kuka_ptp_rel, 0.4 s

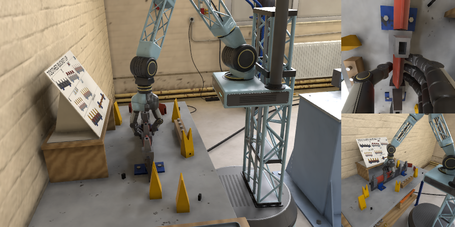R joints -18 31 21 119 -22 31 51, 525 325 110, 4 1 -100, 100 8 4, 23, tips 0 -24 176, 30 22 178, 0 22 178, -30 22 178. Torso joints 462. Camera 425 1503 660, -1 -93 -37, -100 2 -4

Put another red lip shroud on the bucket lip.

PTP_REL {A1 -0.01, A2 0.14, A3 -0.13, A4 0.06, A5 -0.10, A6 -0.22, A7 0.01}
GRIP(27.7)
SET_thumb({thumb_x 0.0, thumb_y -4.3, thumb_z 0.0})
SET_index({index_x 0.0, index_y 4.4, index_z 0.4})
SET_middle({middle_x 0.0, middle_y 4.6, middle_z 0.3})
SET_ring({ring_x 0.0, ring_y 4.6, ring_z 0.3})
